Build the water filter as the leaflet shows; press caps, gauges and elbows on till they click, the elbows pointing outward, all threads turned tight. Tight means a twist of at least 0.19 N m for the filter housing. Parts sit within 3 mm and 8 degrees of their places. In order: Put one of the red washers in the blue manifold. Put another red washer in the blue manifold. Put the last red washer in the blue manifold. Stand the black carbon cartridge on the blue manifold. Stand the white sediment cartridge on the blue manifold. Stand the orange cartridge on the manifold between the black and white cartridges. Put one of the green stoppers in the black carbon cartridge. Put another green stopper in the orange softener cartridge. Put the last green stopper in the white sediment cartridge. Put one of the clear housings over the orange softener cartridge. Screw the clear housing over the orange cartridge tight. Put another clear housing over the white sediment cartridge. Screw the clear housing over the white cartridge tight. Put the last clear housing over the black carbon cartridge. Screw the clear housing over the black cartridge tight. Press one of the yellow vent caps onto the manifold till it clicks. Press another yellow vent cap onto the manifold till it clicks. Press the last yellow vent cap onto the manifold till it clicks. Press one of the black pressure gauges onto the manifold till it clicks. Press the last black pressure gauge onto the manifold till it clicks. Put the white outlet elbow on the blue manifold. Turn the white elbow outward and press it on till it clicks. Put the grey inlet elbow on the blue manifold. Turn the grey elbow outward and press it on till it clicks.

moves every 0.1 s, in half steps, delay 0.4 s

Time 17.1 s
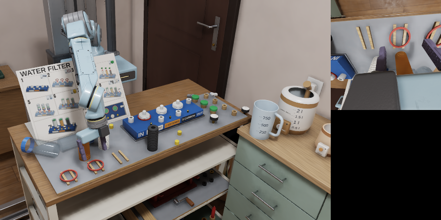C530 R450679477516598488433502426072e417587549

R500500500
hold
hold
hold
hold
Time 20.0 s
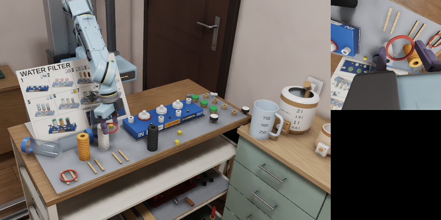C530 R462659500516598494468499405057e419563563

R558508608502464499500
R561508608502466499500
R560506607501468497500
R561508608501470497500
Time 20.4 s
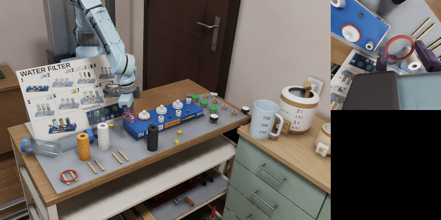C530 R475660524517598499495500400057e424556570

R559512605502474499500
R554528594502478499500
R541546576501484497500
R524552542501490497500
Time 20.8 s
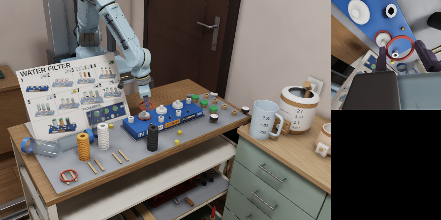C530 R488662547518598504521500402057e432552575

R507544514
R500526500
hold
R499500498
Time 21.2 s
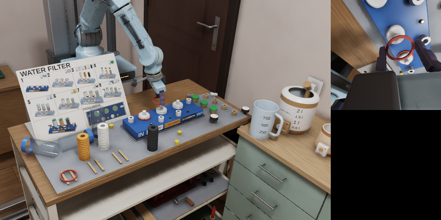C530 R498669566519598507536500407057e442555577

hold
hold
hold
hold
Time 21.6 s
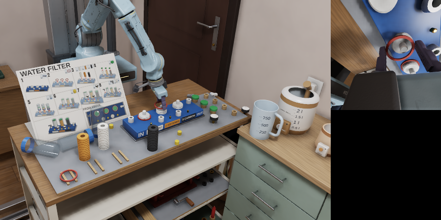C530 R499674567519598508536500407057e444557576

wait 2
R502502499498500501500
R506504494493500500500
R507506493490500499500
R506508494490500499500
R504508495493500500500
R501508497
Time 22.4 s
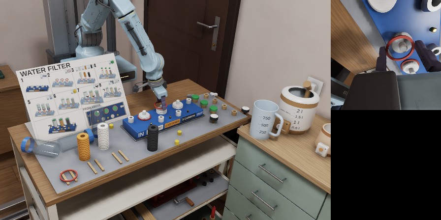C530 R499674566519598506536499407057e445557577

R500510500
R500510500
R500508500
R500508500
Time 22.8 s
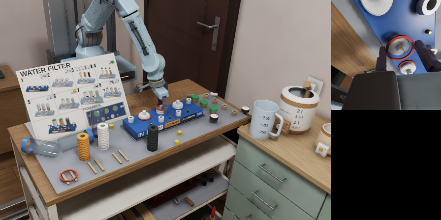C530 R500676565519598500536493407057e449557579

R500510500
R500510500
R500508500
R500508500
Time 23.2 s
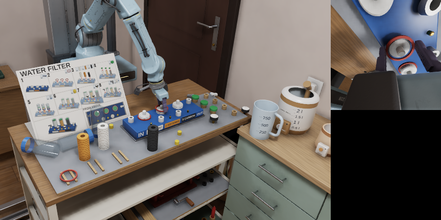C530 R500678565519598500536493407057e450558579

hold
R500500500
hold
hold
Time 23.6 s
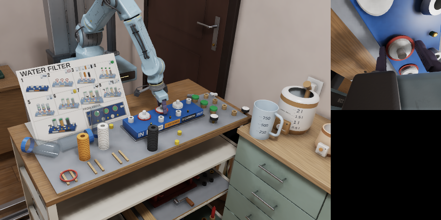C530 R500680565519598500536493407057e451559578

hold
hold
hold
R500500500500500500512
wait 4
R498500501
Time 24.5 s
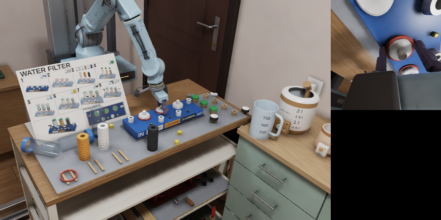C530 R500680565519598500536494407064e451559578

R498498504500500500503
R498480504500502500500
R497456502500504500500
R493428497498512501500
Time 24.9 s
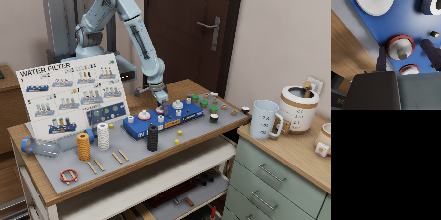C530 R500680565519598500536494407069e451559578

R489404491499522503500
R479398473499530503500
R465408449499534503500
R454434425499540503500
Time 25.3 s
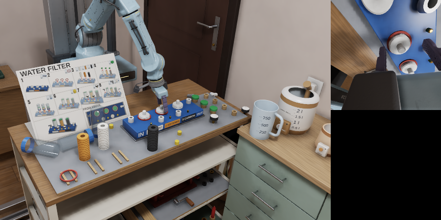C530 R499671565519598499532493405072e447553582

R447466408499542503500
R442492399497546502500
R440504396497550502500
R439508399496550501500
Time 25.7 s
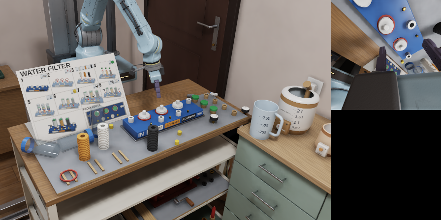C530 R492651555516599494506493400072e436542589

R439512399494550499500
R439512399493552497500
R441510398493554497500
R441510398492554496500
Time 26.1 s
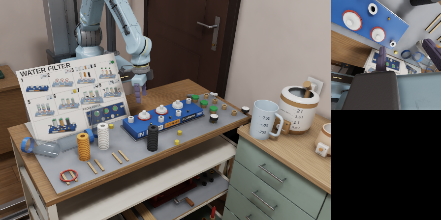C530 R479651532511598487471490405072e433545584

R442510399492554496500
R440510400491552494500
R441510398490552492500
R440510400490550492500
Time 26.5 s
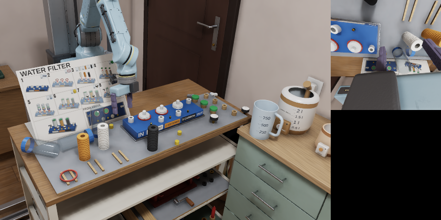C530 R466654510506597478435487425072e433551577

R439510399490550492500
R441512398489548491500
R441516398489544491500
R442532404489540491500
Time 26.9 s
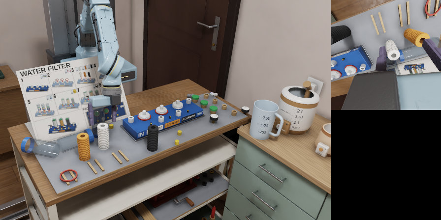C530 R452656488501596471411487457072e433561568

R448554412489538491500
R460574430489534491500
R473588453492530491500
R485580474493522493500
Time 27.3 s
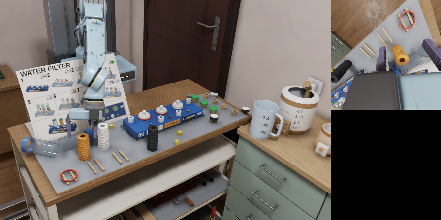C530 R440660466496593464401492490072e431576557

R494562487495514496500
R497536495496508498500
hold
hold
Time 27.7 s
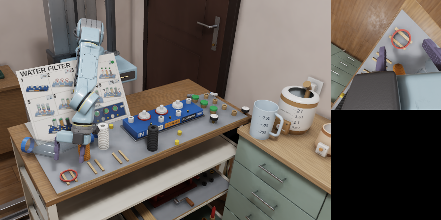C530 R433677455493591460401498513072e430594549

hold
hold
hold
hold
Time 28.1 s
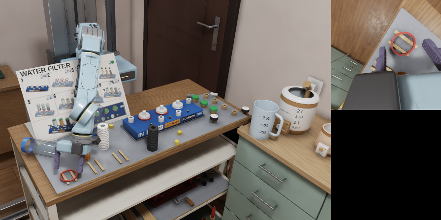C530 R432682454493591458401499516072e430598548

hold
R496516501
R489530502501498502500
R487534499
R489526498500500500460
R493514497500500500460
R497504499500500500460
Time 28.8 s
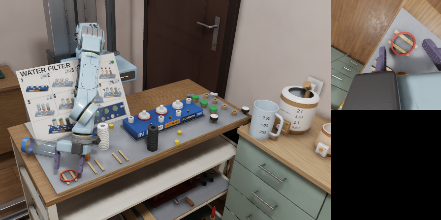C530 R432684455492591458401499516072e430599548

R500502500500500500460
R500502500500500500490
R500500500500500500490
R500496500500500500490
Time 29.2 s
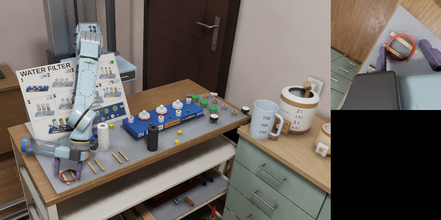C530 R430688454492591459401499515058e429602547

R500474500
R501446502
R504416507
R510400515
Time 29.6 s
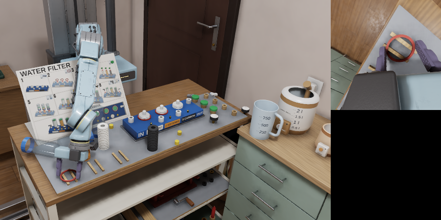C530 R430688454492591459401499515058e429602547

R528402534
R547414555502500499500
R563442576
R570472586
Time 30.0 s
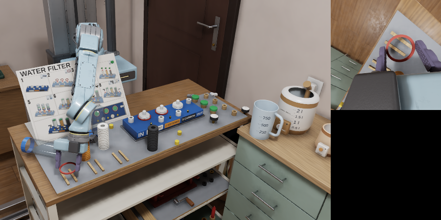C530 R431675455492591458401499515058e429590551

R576492591
R576502591
R577506593
R578506594
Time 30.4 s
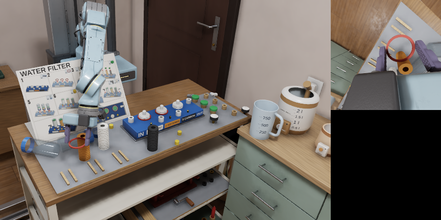C530 R441659468493591459401499515058e438571562

R576504596
R575506594
R576506591
R576504591
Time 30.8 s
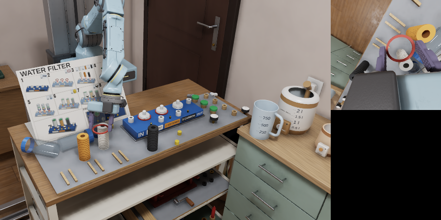C530 R458659488493591459401499515058e452562576

R577504593
R575506594
R575506594
R574504592
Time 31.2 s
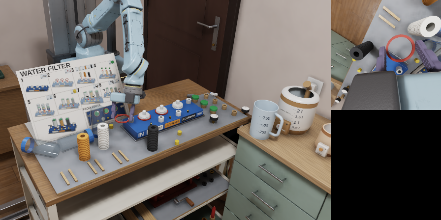C530 R474660509493591459401499516058e465558591

R577506593502500499500
R578506594
R575506594
R574504592
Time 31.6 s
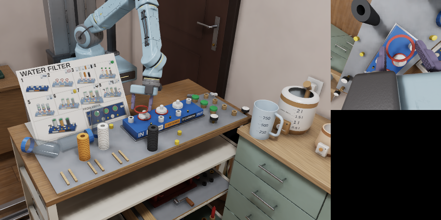C530 R491660529493591458401499516058e476557608

R576506591
R575510589
R564530580
R551546562
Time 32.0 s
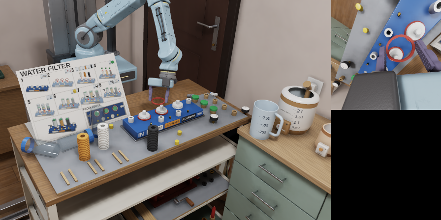C530 R508662550493591459401499516058e484559626

R528550534
R509544510
R500526500
hold
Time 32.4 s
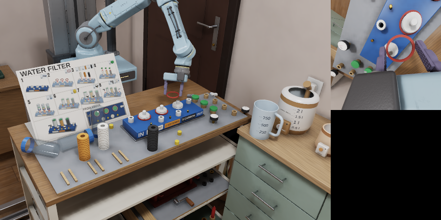C530 R523666568493591459401499516058e491566639

hold
hold
hold
hold
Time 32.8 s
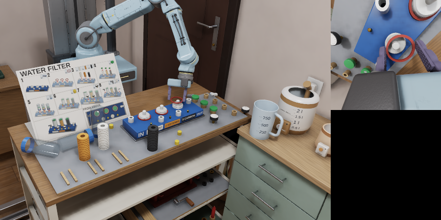C530 R525674570493591459401499515058e494570639

hold
R502502499
R504502495499500503500
R506504491
R505504489499500503500
R505504489
R506504494498500501500
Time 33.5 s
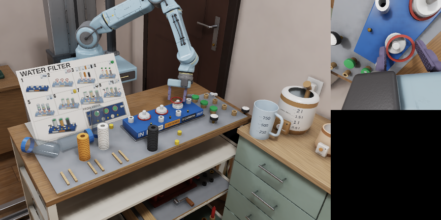C530 R525674570493591459401499516058e494571639

R503508498
R500508500
R500508500
R500510500
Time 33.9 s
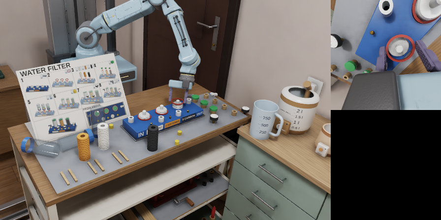C530 R526674568491591458401497516058e495573638

R500510500
R500508500
R500508500
R500508500
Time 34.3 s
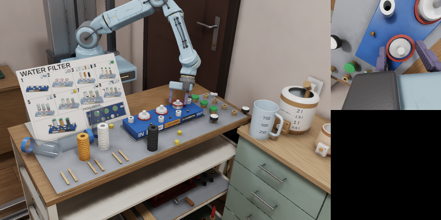C530 R526676568491590458401497516058e496574638

R500508500
R500508500
hold
hold
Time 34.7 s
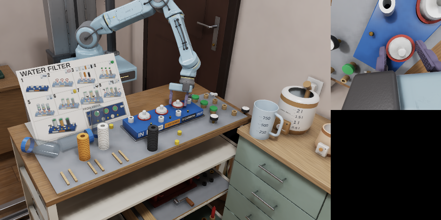C530 R526678568491590458401497516058e496575637

R500502500501500502511
hold
hold
hold
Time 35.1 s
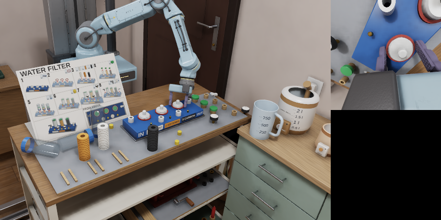C530 R526679568491590458401497516058e497576637

hold
R503500501
R504494499500500500486
R504474499e489480498
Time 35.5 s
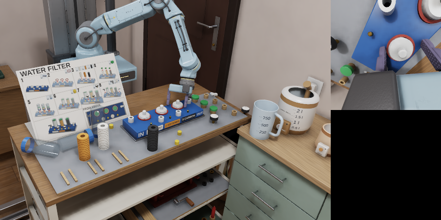C530 R526679568490590458401497516069e497576637

R498452497
R482446462
R466456421
R458468395
R457476389499500498500
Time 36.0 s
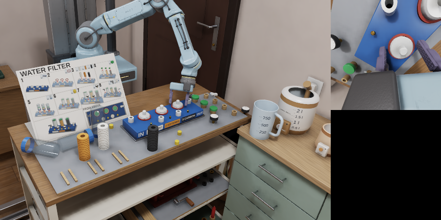C530 R527674568490590458401497515055e495572637

R456480388
R454480386
R453480387
R454480389
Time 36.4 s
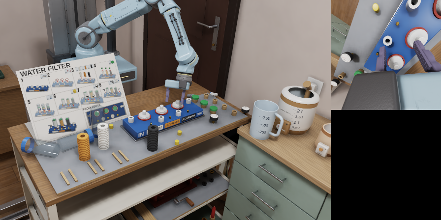C530 R519666548491590458401497516055e489568622

R458482395
R460484401
R470488426
R479490451
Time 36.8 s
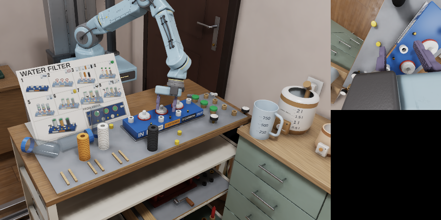C530 R509662523491590458401497516055e483568604

R490494475
hold
hold
hold
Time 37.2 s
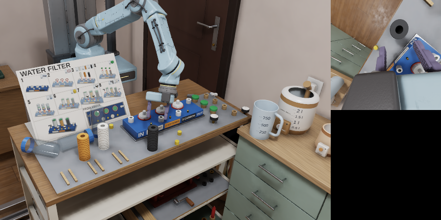C530 R502659507491591459401497516055e477571592

hold
hold
hold
R494518494501500497500
R488538486
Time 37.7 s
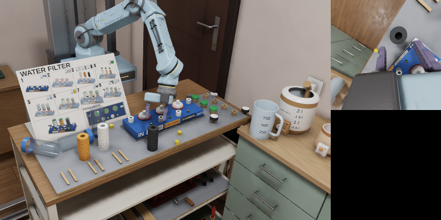C530 R501659505491590458401497516055e477571591

R488556479501502497500
R493560476501502497500
R491550480
R490536485500500500460
R493516493500500500460
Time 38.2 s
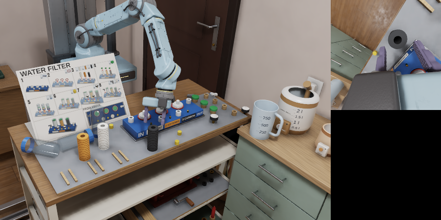C530 R500666503492591459401499516055e477575587

R497506499500500500460
R500500500500500500460
R500500500500500500490
R500500500500500500490
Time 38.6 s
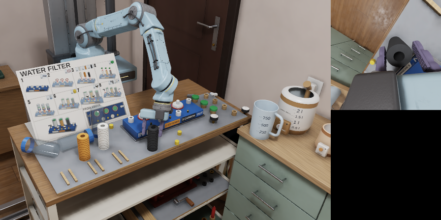C530 R498675500492591459401499517043e476581583

R500496500500500500490
R502474503
R502446511500498500500
R511430538500494500500
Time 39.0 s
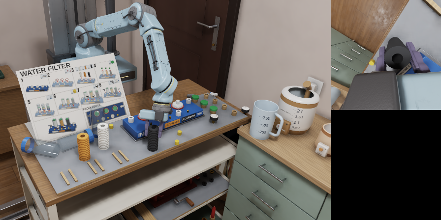C530 R498675500492591459401499517040e476581583

R523428566500492500500
R535442592500490500500
R540456606501490502500
R540470610501488502500
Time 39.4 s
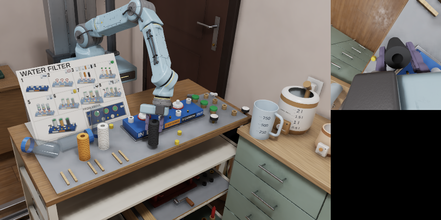C530 R499665503494591459401500515040e475573587

R543476614500486500500
R543478614500488500500
R544478615500488500500
R543478614501488502500
